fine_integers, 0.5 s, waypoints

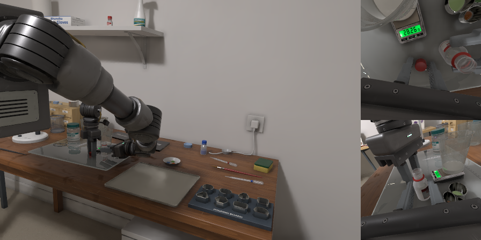R 551 116 802, -17 96 -20, 98 18 0, 29. L 518 174 778, 0 0 -100, -27 -96 0, 33. Base. Camera -191 -743 1209, 83 51 -22, 54 -84 6
55066,11625,80165,-12110,-14506,-9850,2909,51812,17413,77758,-31102,4261,-68,3340,0,0,0

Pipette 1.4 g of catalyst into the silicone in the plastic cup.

55090,11623,80049,-12131,-14518,-9843,2343,51867,17460,84539,-29698,10171,41,3340,1,-1,-2
